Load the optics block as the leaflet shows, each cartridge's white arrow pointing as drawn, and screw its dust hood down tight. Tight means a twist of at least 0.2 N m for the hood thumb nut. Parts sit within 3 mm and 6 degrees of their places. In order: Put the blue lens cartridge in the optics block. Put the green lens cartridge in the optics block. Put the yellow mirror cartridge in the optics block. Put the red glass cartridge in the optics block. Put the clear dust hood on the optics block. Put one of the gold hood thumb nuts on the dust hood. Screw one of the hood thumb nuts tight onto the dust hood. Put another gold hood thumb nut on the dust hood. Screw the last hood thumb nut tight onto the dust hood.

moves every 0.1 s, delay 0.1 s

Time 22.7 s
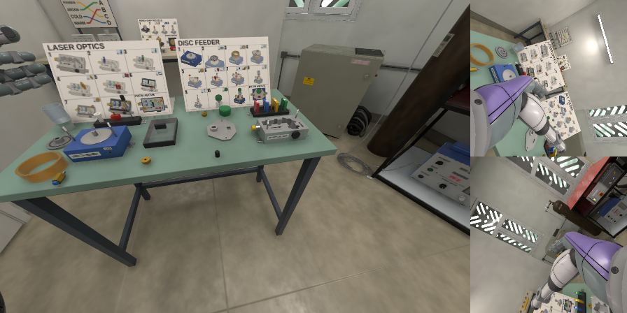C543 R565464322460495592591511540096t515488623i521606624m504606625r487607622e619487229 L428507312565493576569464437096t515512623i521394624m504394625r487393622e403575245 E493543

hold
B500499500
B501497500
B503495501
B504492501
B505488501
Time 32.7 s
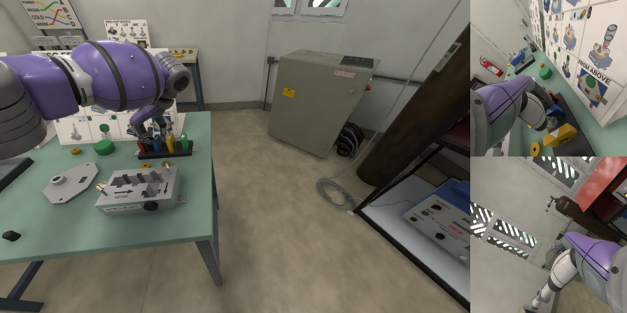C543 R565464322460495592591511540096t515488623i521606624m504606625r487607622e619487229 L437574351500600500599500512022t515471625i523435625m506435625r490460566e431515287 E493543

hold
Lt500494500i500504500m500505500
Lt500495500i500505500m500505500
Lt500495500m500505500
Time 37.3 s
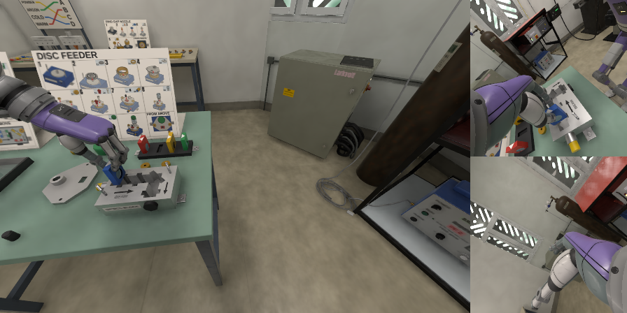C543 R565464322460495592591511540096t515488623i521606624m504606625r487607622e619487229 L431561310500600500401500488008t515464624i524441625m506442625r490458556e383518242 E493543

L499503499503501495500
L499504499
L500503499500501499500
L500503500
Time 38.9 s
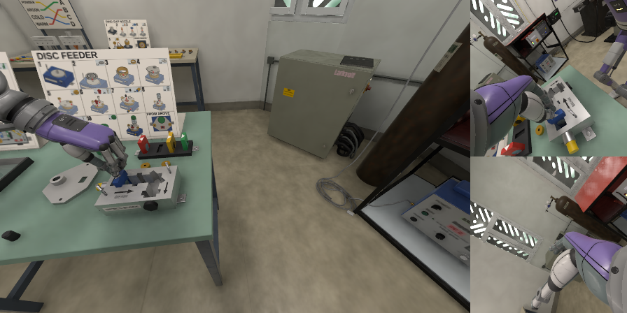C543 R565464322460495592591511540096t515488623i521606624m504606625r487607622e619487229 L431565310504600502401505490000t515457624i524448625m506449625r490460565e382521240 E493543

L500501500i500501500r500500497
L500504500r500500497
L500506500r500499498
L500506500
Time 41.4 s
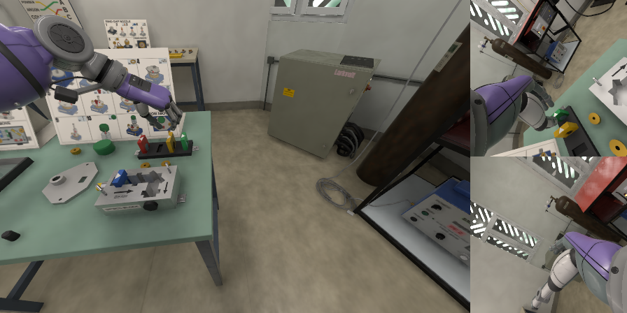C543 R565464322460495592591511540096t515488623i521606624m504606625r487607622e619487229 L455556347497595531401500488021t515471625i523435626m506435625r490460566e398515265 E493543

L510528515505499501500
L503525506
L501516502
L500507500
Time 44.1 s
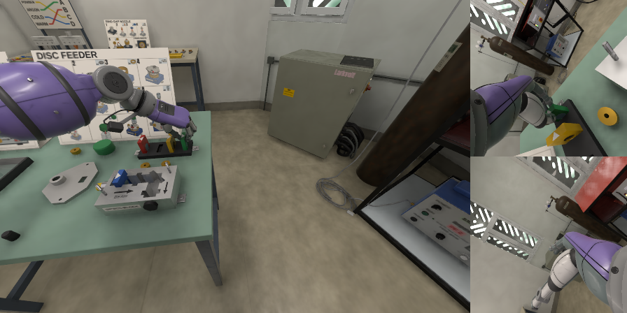C543 R565463322460495592591511540096t515488623i521606624m504606625r487607622e619487229 L459573353495592538401500488008t515464624i524442626m507441625r490460564e403523271 E493543

hold
Lr500500497
hold
L500496500t502486495r500499497
L500487500
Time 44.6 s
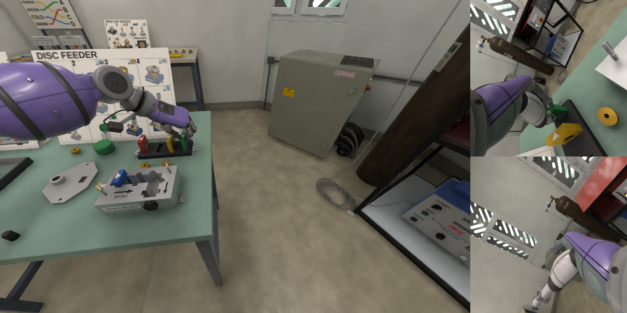C543 R565463322460495592591511540096t515488623i521606624m504606625r487607622e619487229 L459573353495592538401500488008t515464624i524442626m507441625r490460560e403523271 E493543

L500474500e501486500
L500464500r500499498e502479500
L498460495
L493459486
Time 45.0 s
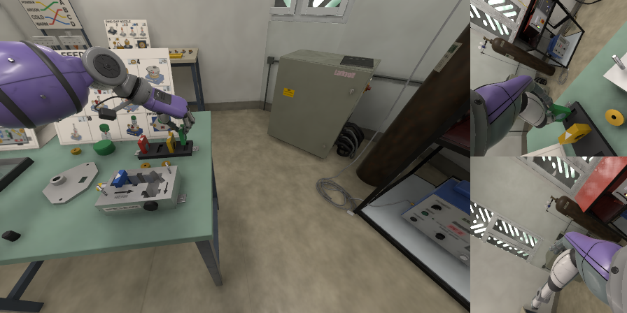C543 R565464322460495592591511540096t515488623i521606624m504606625r487607622e619487229 L459564353495592538401500488008t515464624i524442626m507441625r490459557e403518270 E493543

L487467472
L480483457499500500500
L475494447e466500455
L473499443e467502449
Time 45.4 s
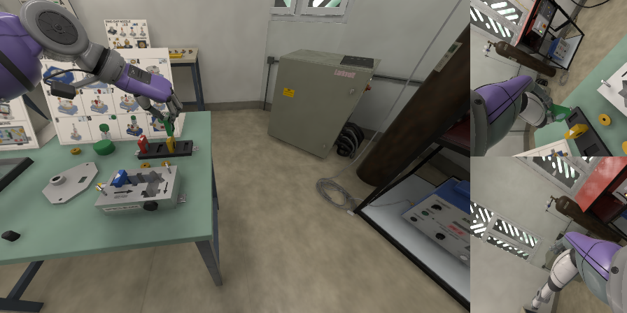C543 R565464322460495591591511540096t515488623i521606624m504606625r487607622e619487229 L454550342495592538401500488008t515464624i524442626m507441625r490458556e395513261 E493543

L474502443e471506447
L476506447
L481514458
L489524476
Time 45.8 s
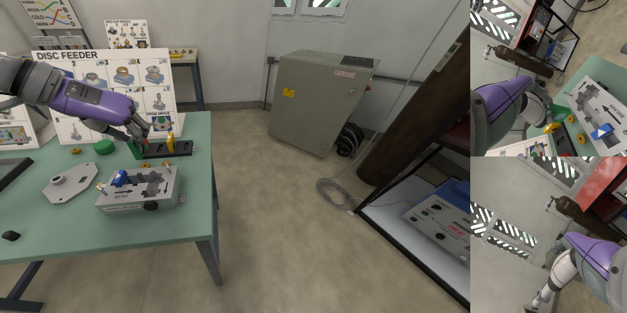C543 R565464322460495591591511540096t515488623i521606624m504606625r487607622e619487229 L443551317495592538401500487008t515464624i524442626m507441625r490458556e382516238 E493543

L495527490
L498519497
L500511499
hold
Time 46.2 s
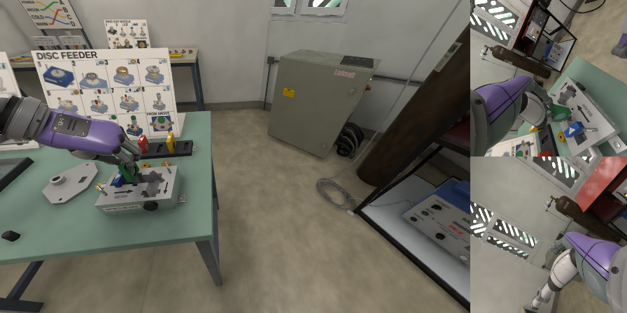C543 R565464322460495591591511540096t515488623i521606624m504606625r487607622e619487229 L440560310495593538401500488008t515464624i524442626m507441625r490458556e380520230 E493543

hold
Lt503486495m499507497r500499500
hold
hold
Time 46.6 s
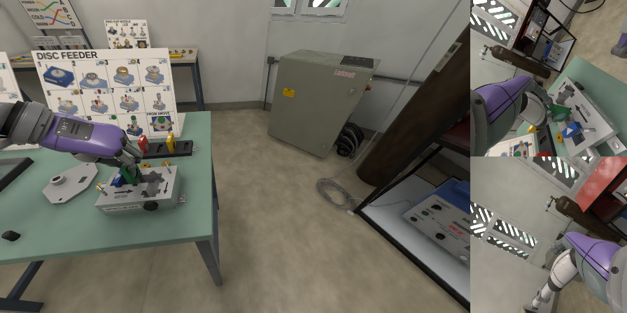C543 R565464322460495592591511540096t515488623i521606624m504606625r487607622e619487229 L440561310495593537401500488008t515464624i524442626m507442625r490458556e380520230 E493543

L499501500500499498500
L499502501500498496500
L499502501499498497500
L500503500
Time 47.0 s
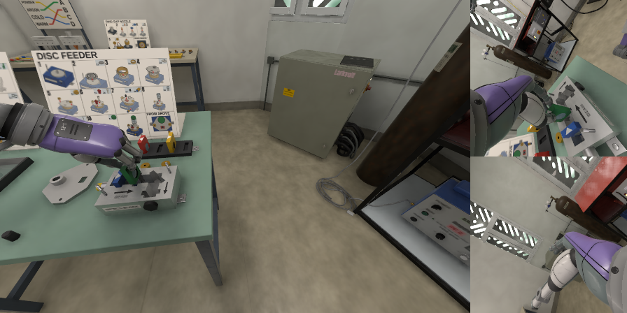C543 R565464322460495592591511540096t515488623i521606624m504606625r487607622e619487229 L440562311498593537401503486008t516464624i524442626m506442625r490457556e379521229 E493543

L501504499500500500500
L501504500
L500504500
L500505500
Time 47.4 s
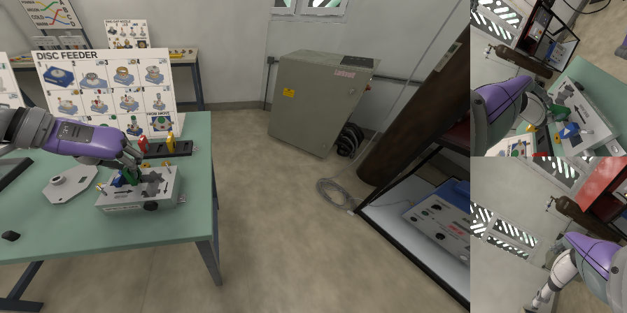C543 R565464322460495592591511540096t515488623i521606624m504606625r487607622e619487229 L440563311498593537401504486008t516464624i524442626m506442625r490457556e379522229 E493543

hold
L500501500
hold
hold
L500506500
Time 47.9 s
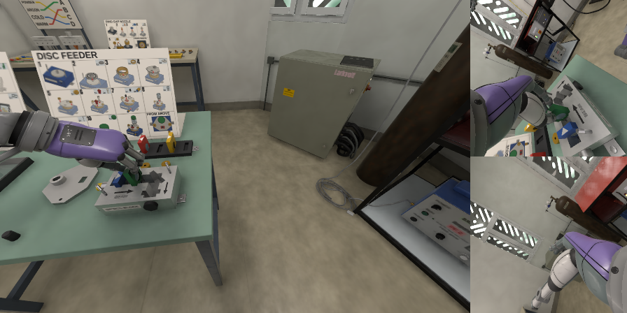C543 R565464322460495592591511540096t515488623i521606624m504606625r487607622e619487229 L440564311498593537401504486008t516464624i524442626m506442625r490457556e379522229 E493543

L500512500
L500514500
L500512500
L500510500
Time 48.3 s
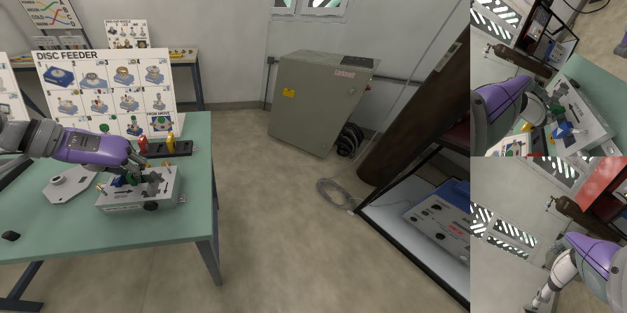C543 R565464322460495592591511540096t515488623i521606624m504606625r487607622e619487229 L440568311498593537401504486008t516464624i524443626m506442625r490457556e379523229 E493543

L500507500
hold
hold
Lt502489497i499506498m499505498
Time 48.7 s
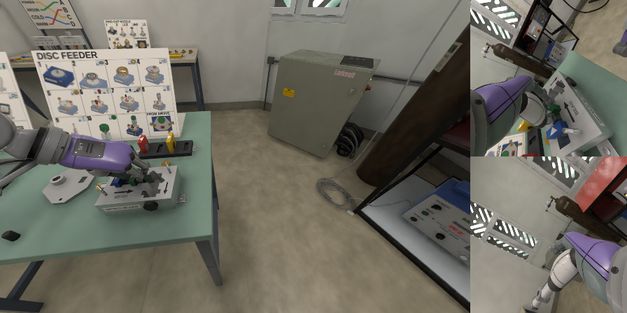C543 R565464322460495592591511540096t515488623i521606624m504606625r487607622e619487229 L440571311498593537401504486008t516465624i524442626m506442625r490457556e379524229 E493543

Lt501496499i500502499m500502499
Lt500501500i500499500m500499500
Lt500501500i500499500
Lt500502500i500498500m500498500
Lt500502500i500498500m500498500
Lt500505500i500494500m500494500r500501501
Lm500496500r500501505
Lm500497500r500501505
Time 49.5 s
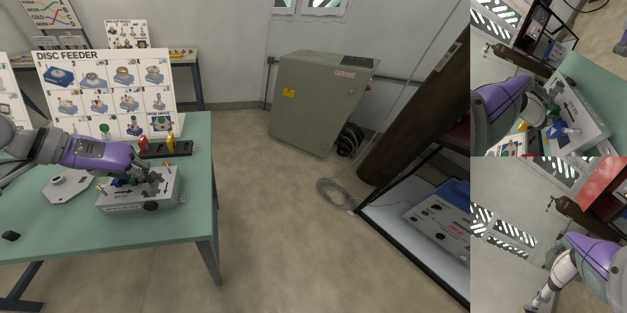C543 R565464322460495592591511540096t515488623i521606624m504606625r487607622e619487229 L440572311498593537401504486015t515468624i524439626m506438625r490457556e379524229 E493543

Lr500501505
Lr500501505
Lr500501504
L499498500t500502500r500501503
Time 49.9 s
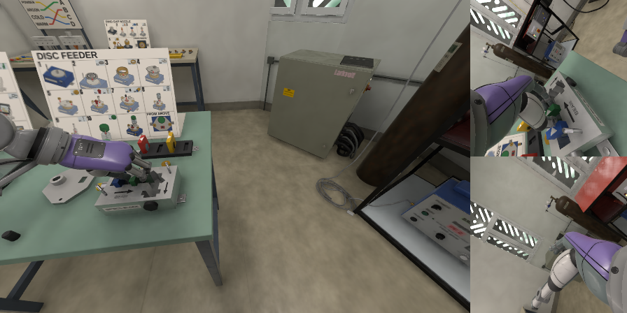C543 R565464322460495592591511540096t515488623i521606624m504606625r487607622e619487229 L440572311498593537401504486021t515470624i524435626m506435625r490459563e379524229 E493543

L499488500
L500477501500499500500
Re500500500 L501467504499492498500e501488501
L502464508497483496500
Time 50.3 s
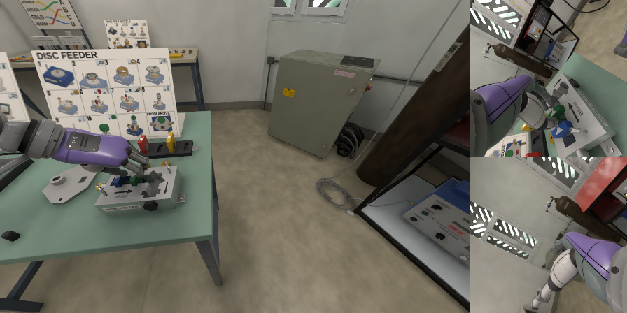C543 R565464322460495592591511540096t515488623i521606624m504606625r487607622e619487229 L440566311498593537401504485023t515472624i524435626m506435625r490460566e379523229 E493543

L504475514495471494500t500499500
L505490520493462492500
L505497523492456491500
L505499523493456491500
